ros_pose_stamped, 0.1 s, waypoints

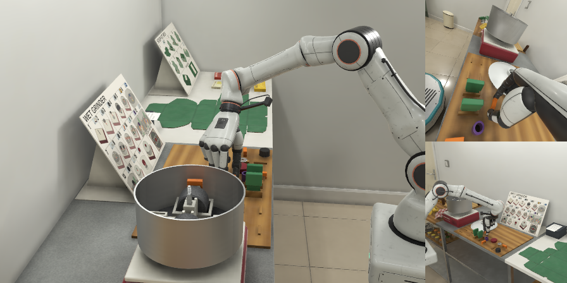R 603 -81 828, -17 4 -99, 22 97 0, 15, tips 22 42 177, 22 94 178, 9 62 91, -14 58 81, -31 59 73. Base. Camera 266 1207 1541, 27 -87 -41, -95 -30 1
pose: {position: {x: 0.6030, y: -0.0815, z: 0.8276}, orientation: {x: -0.112, y: -0.990, z: -0.009, w: 0.085}}
gripper: {position: 0.0150}
thumb: {thumb_x: 0.0219, thumb_y: 0.0417, thumb_z: 0.1765}
index: {index_x: 0.0217, index_y: 0.0937, index_z: 0.1778}
middle: {middle_x: 0.0089, middle_y: 0.0624, middle_z: 0.0908}
ring: {ring_x: -0.0143, ring_y: 0.0585, ring_z: 0.0810}
little: {little_x: -0.0307, little_y: 0.0591, little_z: 0.0732}
base: {forward: 0.0000, left: 0.0000, turn_left: 0.000}

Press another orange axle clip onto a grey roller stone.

pose: {position: {x: 0.6015, y: -0.0571, z: 0.8861}, orientation: {x: -0.115, y: -0.990, z: -0.010, w: 0.084}}
gripper: {position: 0.0012}
thumb: {thumb_x: 0.0228, thumb_y: 0.0542, thumb_z: 0.1736}
index: {index_x: 0.0233, index_y: 0.0825, index_z: 0.1750}
middle: {middle_x: 0.0089, middle_y: 0.0634, middle_z: 0.0898}
ring: {ring_x: -0.0142, ring_y: 0.0604, ring_z: 0.0794}
little: {little_x: -0.0301, little_y: 0.0590, little_z: 0.0730}
base: {forward: -0.0001, left: 0.0008, turn_left: 0.000}
